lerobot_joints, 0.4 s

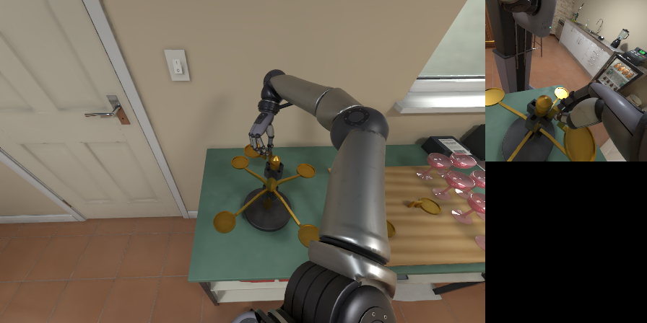R joints 129 56 33 60 -29 -109 -88, 413 -366 296, -42 -4 -91, -2 100 -4, 2, tips 12 30 105, 18 44 105, 4 45 105, -10 44 102. Torso joints 802. Base. Head -37 46. Camera 115 -51 696, 56 -41 -72, -60 -80 0
{"j1.pos": 129.4, "j2.pos": 56.5, "j3.pos": 33.1, "j4.pos": 60.2, "j5.pos": -28.6, "j6.pos": -108.7, "j7.pos": -88.0, "grip.pos": 3, "thumb_x.pos": 12.4, "thumb_y.pos": 29.7, "thumb_z.pos": 104.7, "index_x.pos": 18.4, "index_y.pos": 44.2, "index_z.pos": 105.0, "middle_x.pos": 3.7, "middle_y.pos": 44.9, "middle_z.pos": 104.9, "ring_x.pos": -10.4, "ring_y.pos": 43.8, "ring_z.pos": 102.1, "t1.pos": 801.7, "forward.pos": 0.0, "left.pos": 0.0, "turn_left.pos": 0.0, "pan.pos": -36.7, "tilt.pos": 46.0}

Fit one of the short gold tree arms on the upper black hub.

{"j1.pos": 130.0, "j2.pos": 58.1, "j3.pos": 33.5, "j4.pos": 61.3, "j5.pos": -28.3, "j6.pos": -107.7, "j7.pos": -89.1, "grip.pos": 0, "thumb_x.pos": 13.4, "thumb_y.pos": 57.1, "thumb_z.pos": 91.6, "index_x.pos": 15.9, "index_y.pos": 25.8, "index_z.pos": 94.7, "middle_x.pos": 3.9, "middle_y.pos": 40.5, "middle_z.pos": 102.7, "ring_x.pos": -9.3, "ring_y.pos": 37.5, "ring_z.pos": 99.0, "t1.pos": 801.7, "forward.pos": -0.1, "left.pos": 0.0, "turn_left.pos": 0.0, "pan.pos": -36.7, "tilt.pos": 46.0}
